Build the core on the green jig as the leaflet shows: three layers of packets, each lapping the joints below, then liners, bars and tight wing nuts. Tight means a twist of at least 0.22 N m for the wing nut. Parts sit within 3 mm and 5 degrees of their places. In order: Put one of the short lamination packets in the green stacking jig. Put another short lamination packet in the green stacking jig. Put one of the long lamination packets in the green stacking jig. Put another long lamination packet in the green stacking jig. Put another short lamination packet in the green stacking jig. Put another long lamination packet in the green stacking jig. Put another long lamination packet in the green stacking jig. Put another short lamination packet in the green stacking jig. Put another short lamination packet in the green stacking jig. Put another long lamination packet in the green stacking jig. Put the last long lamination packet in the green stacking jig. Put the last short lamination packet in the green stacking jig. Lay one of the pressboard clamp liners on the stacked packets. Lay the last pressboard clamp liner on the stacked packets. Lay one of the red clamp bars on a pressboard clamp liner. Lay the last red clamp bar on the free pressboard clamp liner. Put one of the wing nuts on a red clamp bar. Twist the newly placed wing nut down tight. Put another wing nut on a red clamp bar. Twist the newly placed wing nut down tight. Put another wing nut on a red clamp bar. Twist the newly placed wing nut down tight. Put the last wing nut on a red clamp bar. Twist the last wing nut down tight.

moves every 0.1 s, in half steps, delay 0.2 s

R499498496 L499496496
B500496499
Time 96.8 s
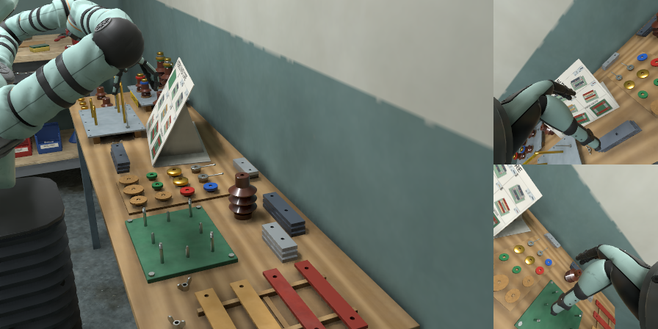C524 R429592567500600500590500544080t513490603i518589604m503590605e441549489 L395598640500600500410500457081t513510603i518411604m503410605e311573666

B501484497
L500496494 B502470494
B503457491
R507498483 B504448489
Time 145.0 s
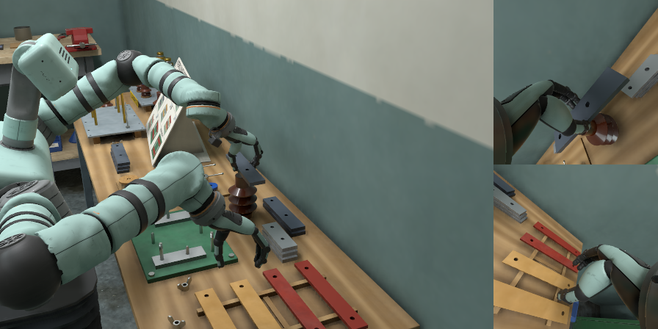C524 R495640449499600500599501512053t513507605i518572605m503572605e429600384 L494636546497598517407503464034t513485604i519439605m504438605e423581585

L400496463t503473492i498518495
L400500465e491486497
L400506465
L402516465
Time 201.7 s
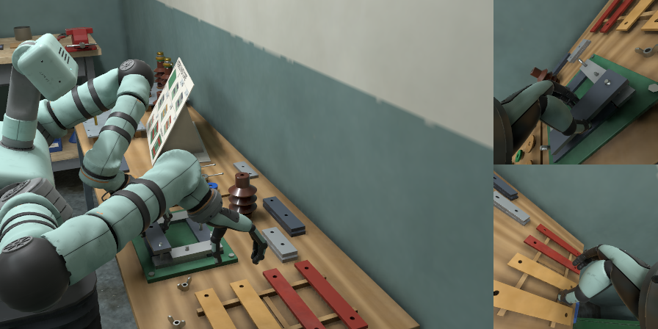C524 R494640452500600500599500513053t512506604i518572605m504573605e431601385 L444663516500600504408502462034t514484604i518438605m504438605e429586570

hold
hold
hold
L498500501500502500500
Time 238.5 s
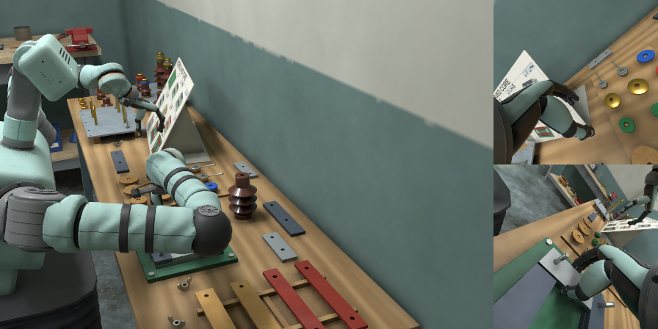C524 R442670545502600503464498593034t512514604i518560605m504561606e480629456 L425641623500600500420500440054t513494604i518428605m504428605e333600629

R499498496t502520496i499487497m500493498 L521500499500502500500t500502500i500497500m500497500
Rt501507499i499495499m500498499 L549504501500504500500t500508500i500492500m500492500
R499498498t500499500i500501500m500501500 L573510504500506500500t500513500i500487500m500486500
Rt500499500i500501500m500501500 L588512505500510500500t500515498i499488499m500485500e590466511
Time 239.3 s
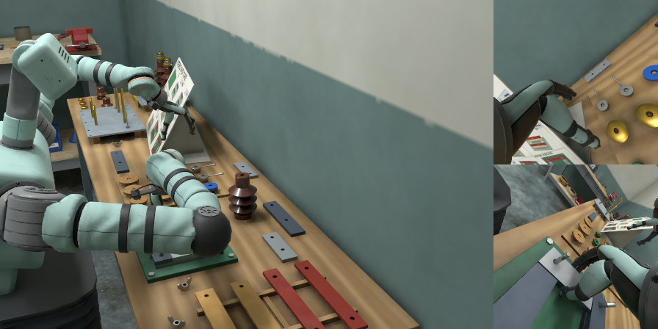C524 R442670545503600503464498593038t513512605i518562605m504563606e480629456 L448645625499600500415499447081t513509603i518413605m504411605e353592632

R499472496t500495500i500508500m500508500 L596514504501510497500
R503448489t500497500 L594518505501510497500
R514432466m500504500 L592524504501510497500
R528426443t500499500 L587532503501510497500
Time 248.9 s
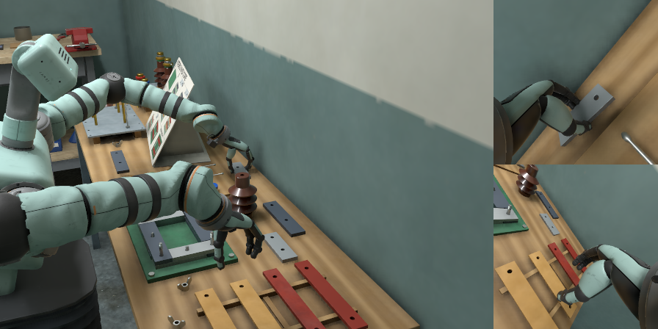C524 R494640452500600501579500561053t512506605i518572605m504572606e422586388 L492675629503600501404503473034t513486605i517440605m503439605e398607626

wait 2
L497480499500496500500e503486495
L495458497500490500500
L492436488499478498500
L485426473499468498500
L476432459500466500500
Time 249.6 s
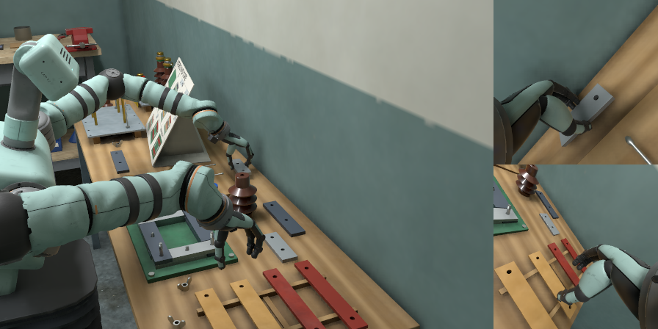C524 R494640452500600500579500561053t512506605i518572605m504572606e422586388 L492670629502600501406502467034t513485605i517439605m503439606e398604625

L471444450500464500500
L471456442500464500500
L467466439501464502500
L466474435501464502500
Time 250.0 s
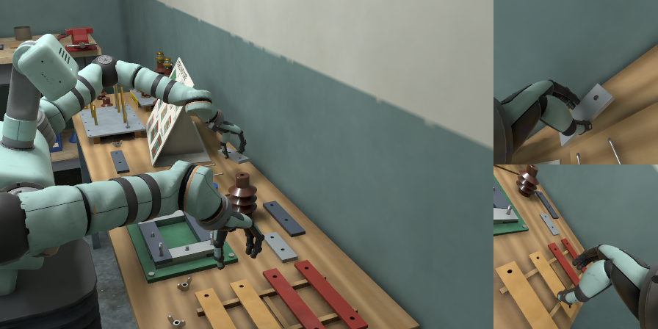C524 R494640452500600501579500561053t512506605i518572605m504572606e422586388 L487657619503600501418503443034t513485605i517439605m503439606e396594623

L464478434500464500500
L463482432500464500500
L463486432499464503500t501473492
L463490432499464503500
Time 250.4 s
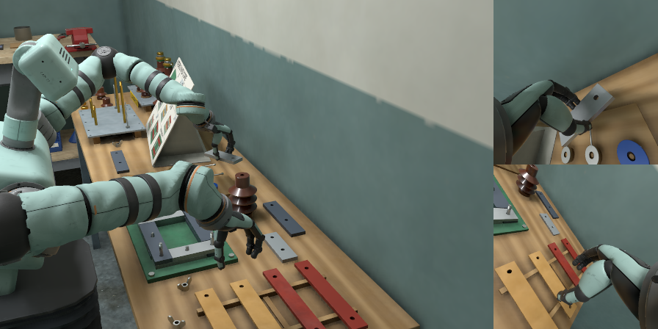C524 R494640452500600500579500561053t512506605i518572605m504572606e422586388 L480653605503600502436504423034t513485605i517439605m503439606e398586619

L465492431501464502500
L463494432501464502500i500517495m501510496
L463494432500464500500
L463496432500464500500
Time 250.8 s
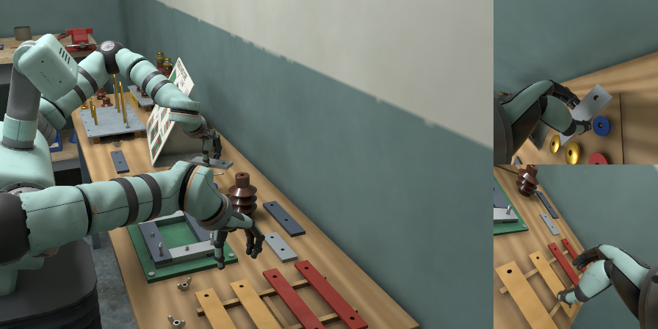C524 R494640452500600500579500561053t512506605i518572605m504572606e422586388 L472652591502600503460503409034t513485605i517439605m503439606e404581611

L463496432501464502500
L463496432499464503500
L463496432498464501500
L463496432500464500500
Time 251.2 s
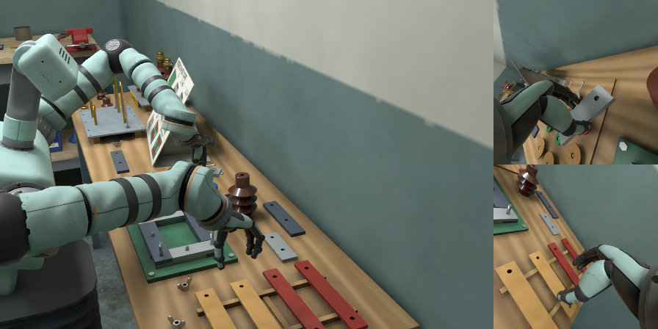C524 R494640452500600500579500561053t512506605i518572605m504572606e422586388 L465652576501600504486504401034t512485605i518439605m504439605e412578600

L461496433500464500500
L461498433498464501500
L464500434499464503500
L469506443499468503500
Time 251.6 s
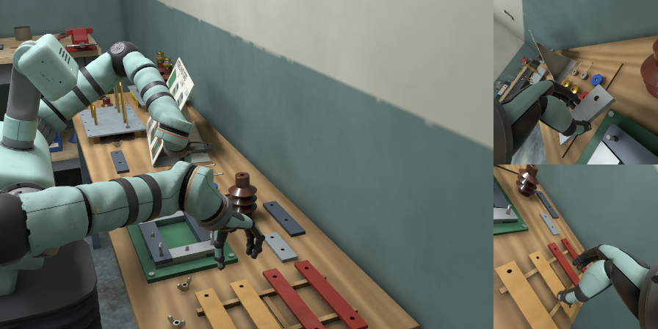C524 R494640452500600500579500561053t512506605i518572605m504572606e422586388 L457652561501600504513504401034t512485605i518440605m504439605e418578590

L475512456498474501500
L483516474498484501500
L491518490498492501500t503474493m500510497
L495512497
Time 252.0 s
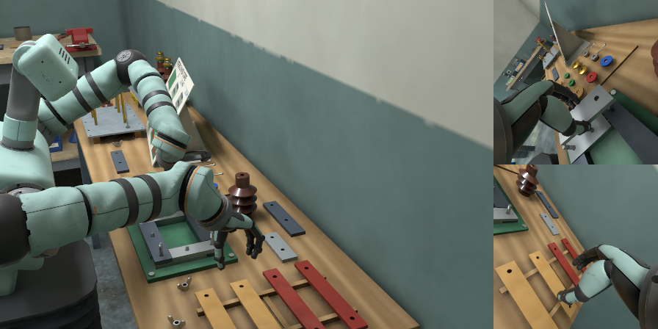C524 R494640452500600501579500561053t512506605i518572605m504572606e422586388 L451654550499600503535503406034t512485605i518440605m504439605e424582583

hold
hold
hold
L496494501
hold
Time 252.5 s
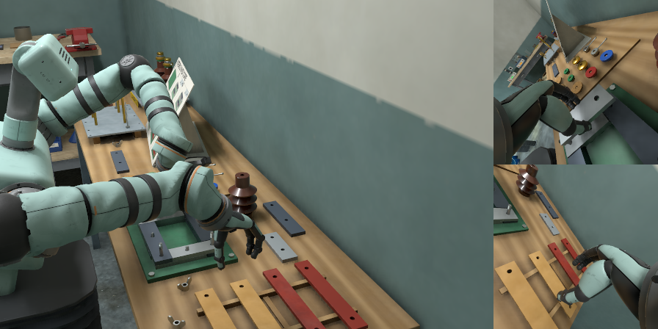C524 R494640452500600501579500561053t512506605i518572605m504572606e422586388 L451657549499600503537503407034t513485605i518440605m504439605e426585582

L499496503500498500500
L501498504499498503500t504473492
L501500502
L499502503
L498502501
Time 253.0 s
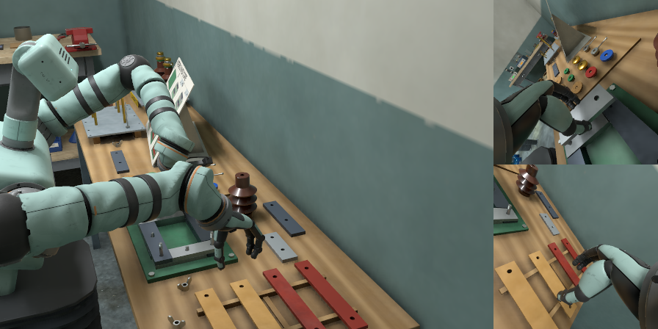C524 R494640452500600501579500561053t512506605i518572605m504572606e422586388 L451657549498600502537503407034t513485605i518440605m504439605e426585582

L498504501
L496504501
L496504501
hold
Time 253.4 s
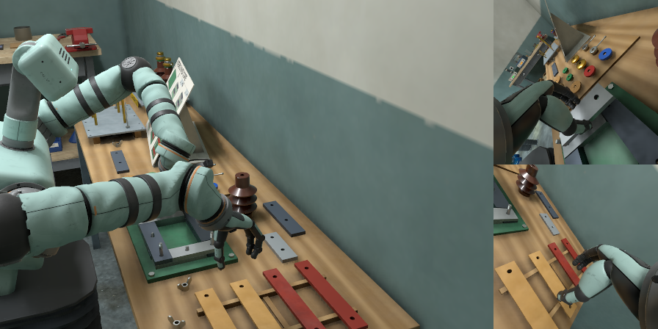C524 R494640452500600501579500561053t512506605i518572605m504572606e422586388 L451659549498600502537503407034t514485605i518439605m504439605e426586582

hold
Lt501474493
hold
hold
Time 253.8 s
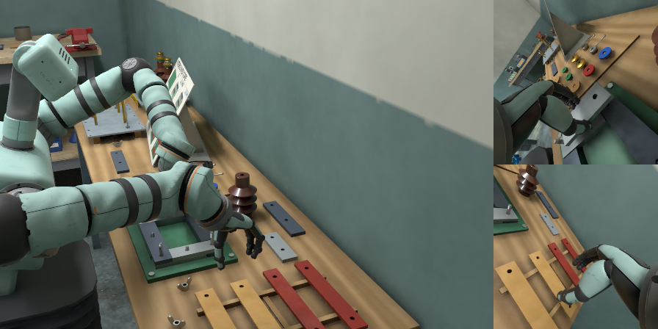C524 R494640452500600501579500561053t512506605i518572605m504572606e422586388 L451660549498600502537503407034t514485605i518439605m504439605e426587582

hold
L496496501
hold
L497496503
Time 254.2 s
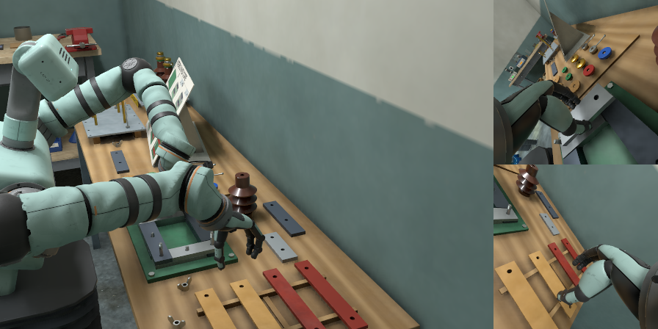C524 R494640452500600501579500561053t512506605i518572605m504572606e422586388 L451660549498600502537503407034t514486605i518440605m504439605e426587582

hold
hold
hold
L498498501499498503500
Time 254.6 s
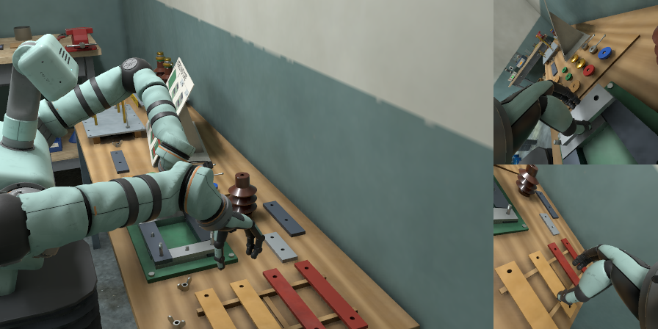C524 R494640452500600501579500561053t512506605i518572605m504572606e422586388 L451660550498600502537503407034t513486605i518440605m504439605e426587583

L498502501498496507500
L498504501
L498506501
L496506501
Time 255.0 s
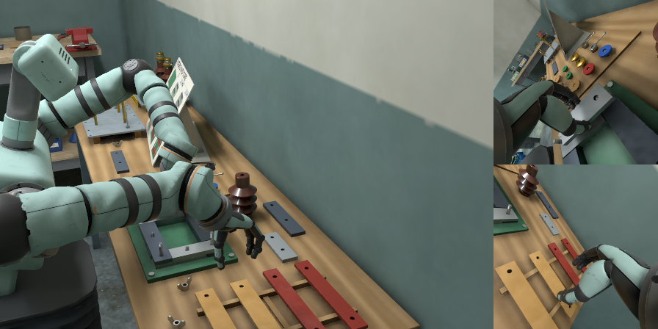C524 R494640452500600501579500561053t512506605i518572605m504572606e422586388 L451661549495600501539503408034t513486605i518440605m504439605e427588582

L496504501
hold
hold
hold
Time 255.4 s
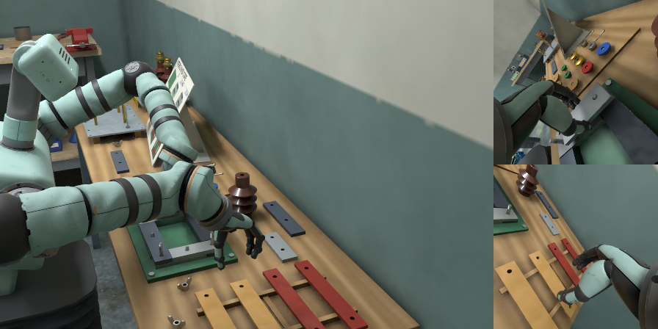C524 R494640452500600501579500561053t512506605i518572605m504572606e422586388 L451663549495600501539503408034t513486605i519440605m504439605e428589582

L496492501t503473493
L496490501
L496490499
L496494499
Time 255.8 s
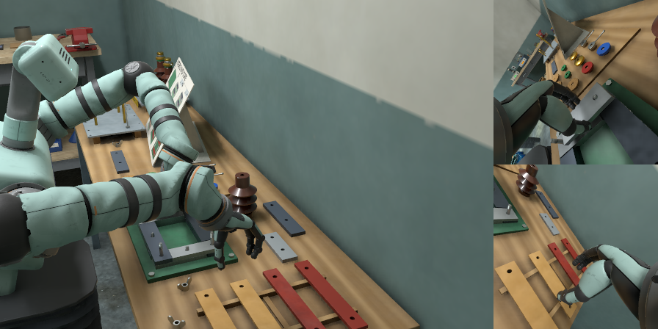C524 R494640452500600501579500561053t512506605i518572605m504572606e422586388 L451663549495600501539503408034t513486605i519440605m504439605e427589582

hold
hold
L496496501
L497498503
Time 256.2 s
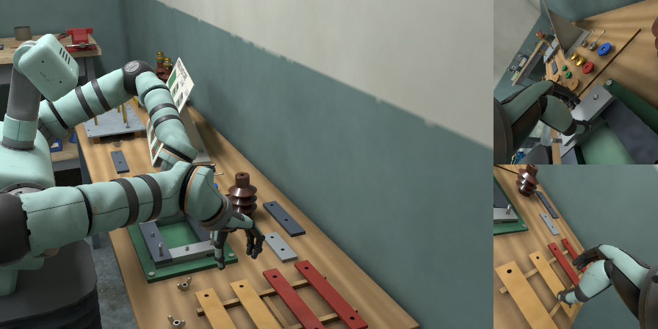C524 R494640452500600501579500561053t512506605i518572605m504572606e422586388 L451662549495600501539503408034t514486605i519440605m504439605e427589582

L497500503
L496500501
hold
L496498501
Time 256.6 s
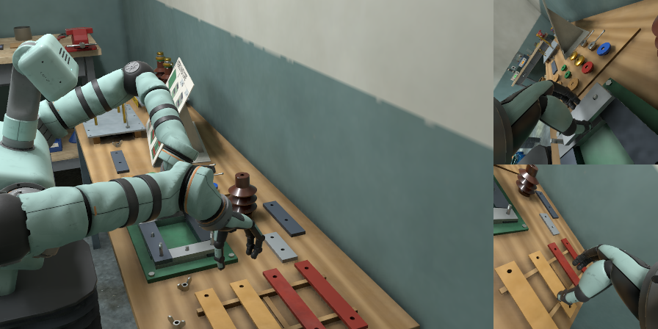C524 R494640452500600501579500561053t512506605i518572605m504572606e422586388 L451663549495600501539503408034t513486605i519440605m504439605e427589582

hold
hold
L496492501
L496488499
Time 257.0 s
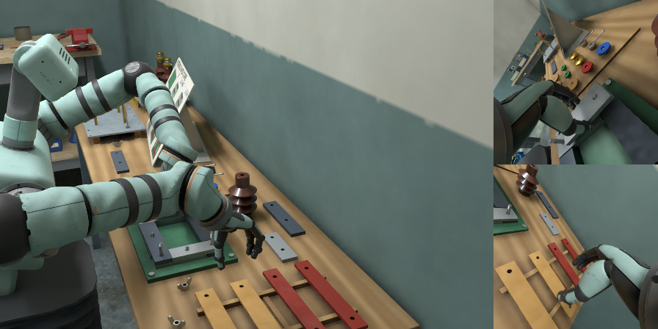C524 R494640452500600501579500561053t512506605i518572605m504572606e422586388 L451663549495600501539503408034t513486605i519440605m504439605e428590582

hold
hold
L496496499
hold
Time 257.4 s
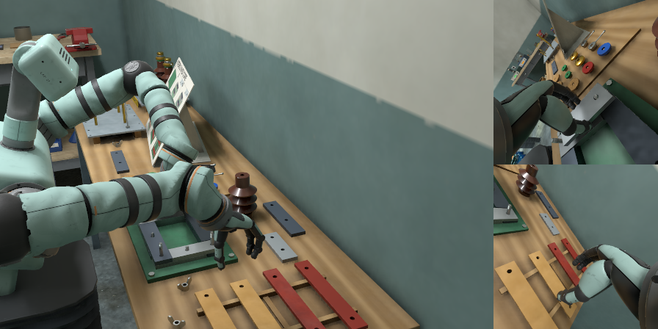C524 R494640452500600501579500561053t512506605i518572605m504572606e422586388 L451662549495600501539503408034t514486605i519440605m504439605e427589582

L496496501
L497498503
L497500503
L496500501
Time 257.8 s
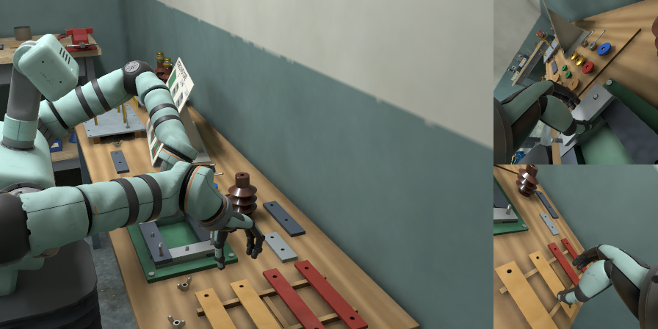C524 R494640452500600501579500561053t512506605i518572605m504572606e422586388 L451663549495600501539503408034t514486605i519440605m504440605e427589582

L496500501
hold
hold
hold
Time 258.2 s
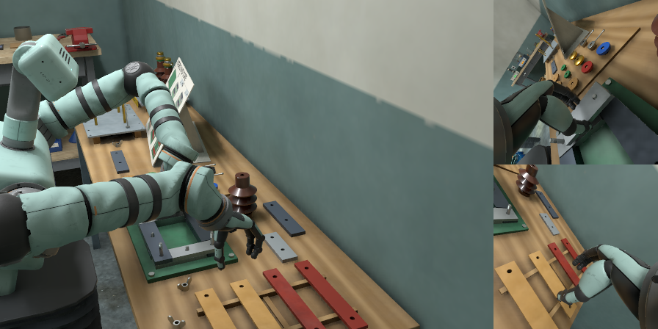C524 R494640452500600501579500561053t512506605i518572605m504572606e422586388 L451663549495600501539503408034t514486605i519440605m504439605e428589582

L496488501
L496480501
L496478501
L496478501
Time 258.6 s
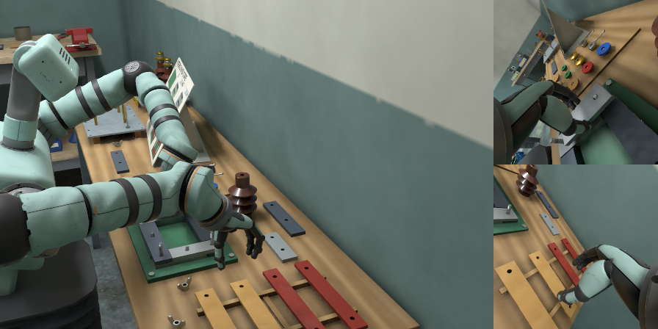C524 R494641452500600501579500561053t512506605i518572605m504572606e422586388 L451662549495600501539503408034t514486605i519440605m504440605e427589582

L496476501
L496476501
L496484501
hold
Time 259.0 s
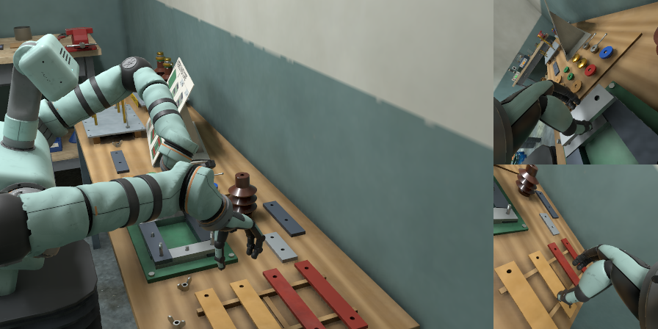C524 R494640452500600501579500561053t512506605i518572605m504572606e422586388 L451658549495600501539503408034t514486605i519440605m504440605e426586582

L498496501
hold
hold
L498494501498502501500
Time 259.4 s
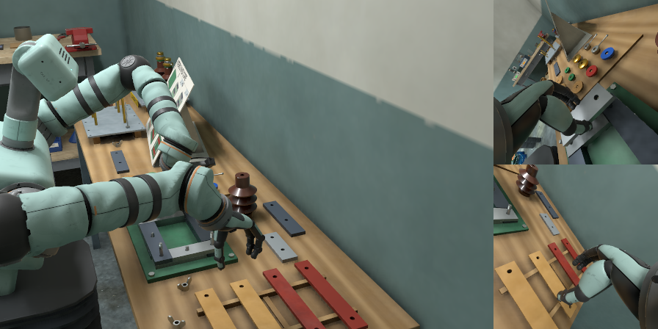C524 R494640452500600501579500561053t512506605i518572605m504572606e422586388 L451658549495600501539503408034t514486605i518440605m504440605e426585582

L498494501496504501500
L498496501
L498500501
L498502501
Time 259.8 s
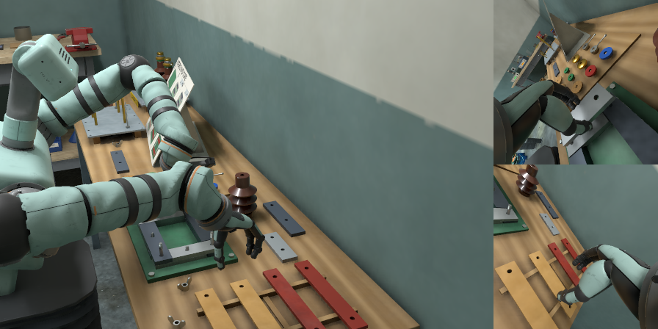C524 R494640452500600501579500561053t512506605i518572605m504572606e422586388 L451658549494600500537502407034t514486605i518440605m504440605e426585582

L498504501
L496504501
L496504501
hold
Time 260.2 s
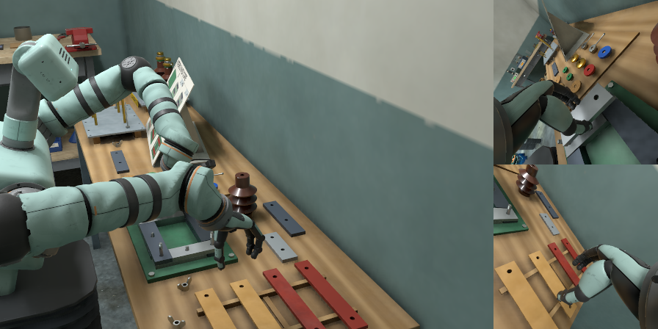C524 R494640452500600501579500561053t512506605i518572605m504572606e422586388 L452659549494600500537502407034t514486605i518440605m504440605e426586582

hold
L498496501
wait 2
L496498501499502498500
L496500501
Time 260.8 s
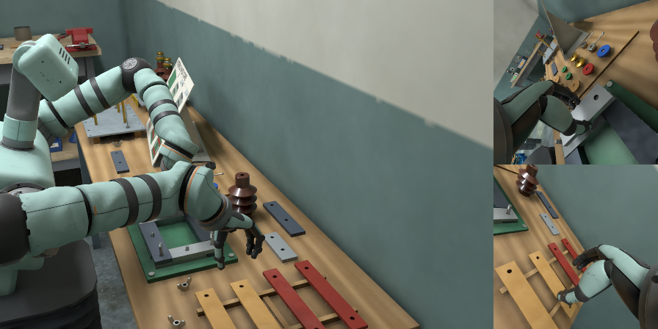C524 R494640452500600501579500561053t512506605i518572605m504572606e422586388 L452660549494600500537502407034t514486605i518440605m504440605e426587583

L496502501
L498504501
L498506501
L498504501
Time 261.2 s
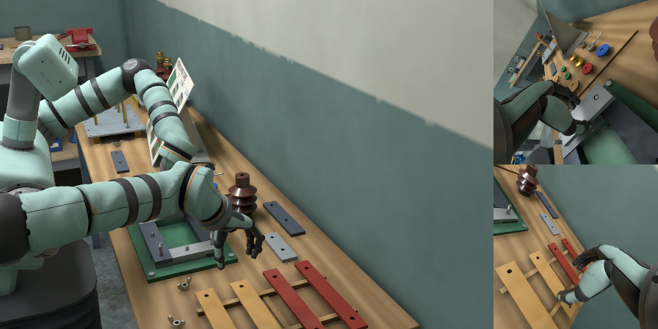C524 R494640452500600501579500561053t512506605i518572605m504572606e422586388 L451662549494600500536502407034t514486605i518440605m504440605e427588583

hold
L496496501
hold
hold
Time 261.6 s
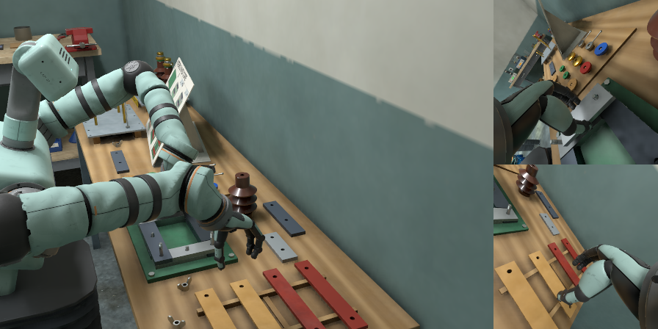C524 R494640452500600501579500561053t512506605i518572605m504572606e422586388 L452663549494600500536502407034t514486605i518440605m504440605e427589583

L498502501501498502500
L498506501503498503500
L498508501
L496506501501500502500
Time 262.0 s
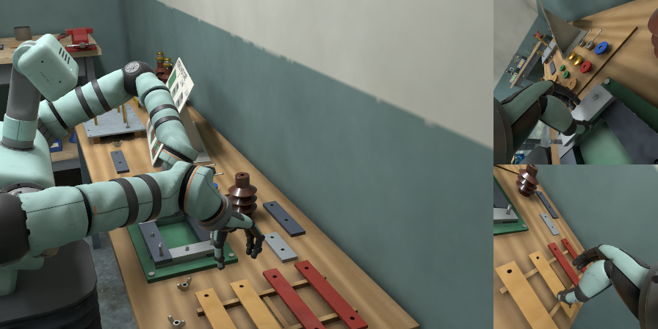C524 R494640452500600501579500561053t512506605i518572605m504572606e422586388 L452664549493600500537503407034t514486605i518440605m504440605e427589583

L497506503
L497506503
L496502501
hold
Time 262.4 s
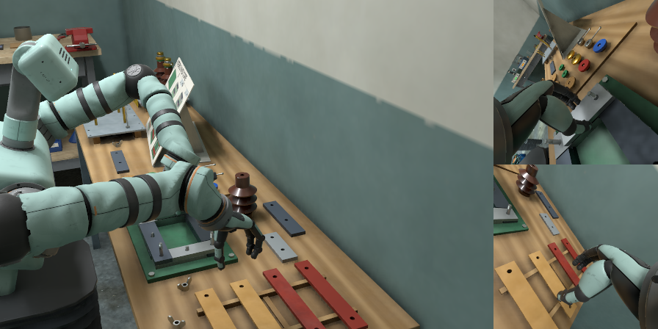C524 R494640452500600501579500561053t512506605i518572605m504572606e422586388 L452666549492600501537504407034t514486605i518440605m504440605e428591582

hold
L498498501t500486497i499508498m500505498
Lt500499500i500500501m500501500
L496498501t500501500i500499500m500499500
Lt500502500i500499500m500498500
Lt500502500i500498500m500498500
Lt500502500i500497500m500497500
